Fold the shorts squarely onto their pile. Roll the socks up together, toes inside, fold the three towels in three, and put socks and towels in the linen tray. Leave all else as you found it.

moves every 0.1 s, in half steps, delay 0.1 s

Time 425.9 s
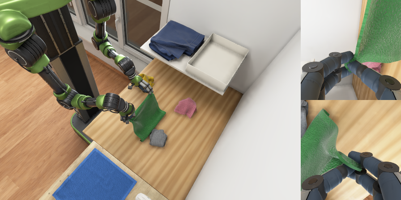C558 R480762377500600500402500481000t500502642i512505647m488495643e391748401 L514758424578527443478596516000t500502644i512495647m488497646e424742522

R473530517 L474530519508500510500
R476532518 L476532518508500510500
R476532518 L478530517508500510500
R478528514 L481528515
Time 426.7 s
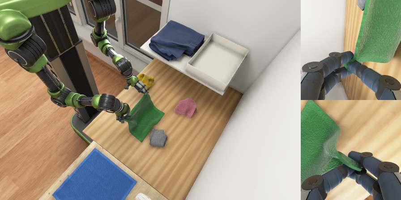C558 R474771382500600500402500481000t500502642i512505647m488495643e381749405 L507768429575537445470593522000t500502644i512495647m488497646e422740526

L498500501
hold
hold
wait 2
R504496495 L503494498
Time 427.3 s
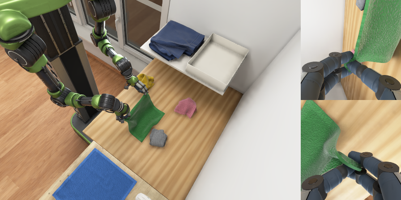C558 R474771382500600500402500481000t500502642i512505647m488495643e381749405 L507768429575537445470593522000t500502644i512495647m488497646e422740526

R511492491 L510492492
R519488485 L519488485503500501500
R525488479 L528486480504500503500
R530490476 L532486475
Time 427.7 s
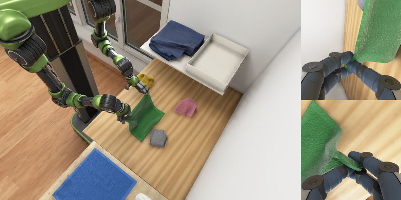C558 R476770379500600500402500481000t500502642i512505647m488495643e385749403 L510766427575538445469592523000t500502644i512495647m488497646e423742522

R534490474 L534490474502500503500
R534496474 L534494474503500505500
R533498473 L534498474506500506500
R533504473 L534502474507500508500
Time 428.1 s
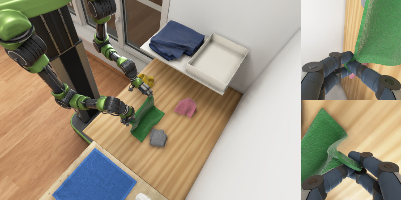C558 R483769375500600500402500481000t500502642i512505647m488495643e391747401 L517765422573542446466591525000t500502644i512495647m488497646e428745514

R532508475 L534506474508500510500
R532510475 L533510477508500510500
R532514475 L533512477508500510500
R532514475 L530514476508500510500
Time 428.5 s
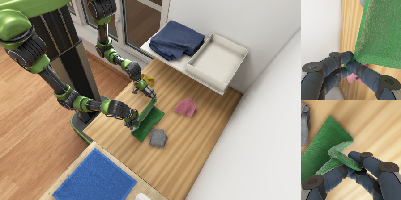C558 R488771371500600500402500481000t500502642i512505647m488495643e397746398 L522767418571547448462588528000t500502644i512495647m488497646e434748505

R530516476 L532514475506500510500
R529518477 L530516476508500510500
R529522477 L531520478508500510500
R527524478 L529522479508500510500
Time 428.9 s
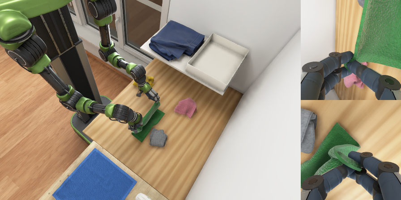C558 R494774367500600500402500481000t500502642i512505647m488495643e401745396 L527770414569553450457585531000t500502644i512495647m488497646e440749497

R527524478 L528524480508500510500
R525526479 L526524481508500510500
R525526479 L526526481507500508500
R523528480 L526526481505500509500
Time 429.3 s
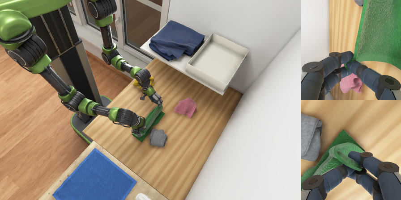C558 R499779363500600500402500481000t500502642i512505647m488495643e405743394 L533776410565559453452581535000t500502644i512495647m488497646e446749491

R522528481 L524528482505500509500
R519526485 L519524485505500509500
R514520488 L515518489506500506500
R508512493 L509510495
